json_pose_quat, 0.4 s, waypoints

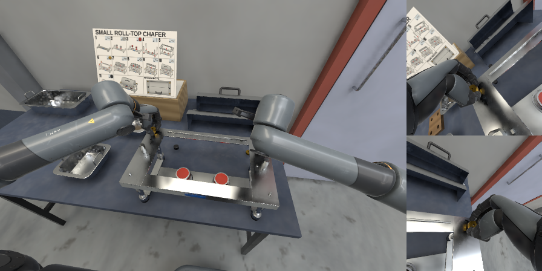R 532 -155 193, 2 0 -100, 85 -52 2, 16, tips 17 30 124, 25 62 125, 6 63 125, -14 43 56. L 543 246 187, -1 1 -100, -99 16 2, 15, tips 17 -32 122, 25 -61 123, 6 -67 123, -13 -40 62. Base. Camera 129 9 603, 70 8 -71, 12 -99 0
{"right": {"position": [0.532, -0.155, 0.193], "rotation": [0.006, 0.872, 0.490, 0.007], "gripper": 0.016, "thumb": [0.017, 0.030, 0.124], "index": [0.025, 0.062, 0.125], "middle": [0.006, 0.063, 0.125], "ring": [-0.014, 0.043, 0.056]}, "left": {"position": [0.543, 0.246, 0.187], "rotation": [0.003, 0.648, -0.762, -0.007], "gripper": 0.015, "thumb": [0.017, -0.032, 0.122], "index": [0.025, -0.061, 0.123], "middle": [0.006, -0.067, 0.123], "ring": [-0.013, -0.040, 0.062]}, "base": [0.000, 0.000, 0.000]}

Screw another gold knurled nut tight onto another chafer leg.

{"right": {"position": [0.533, -0.155, 0.191], "rotation": [0.006, 0.873, 0.488, 0.005], "gripper": 0.001, "thumb": [0.024, 0.055, 0.115], "index": [0.024, 0.050, 0.121], "middle": [0.006, 0.049, 0.118], "ring": [-0.013, 0.043, 0.056]}, "left": {"position": [0.544, 0.249, 0.181], "rotation": [0.002, 0.615, -0.789, -0.011], "gripper": 0.000, "thumb": [0.020, -0.057, 0.113], "index": [0.024, -0.051, 0.120], "middle": [0.006, -0.054, 0.119], "ring": [-0.013, -0.041, 0.058]}}
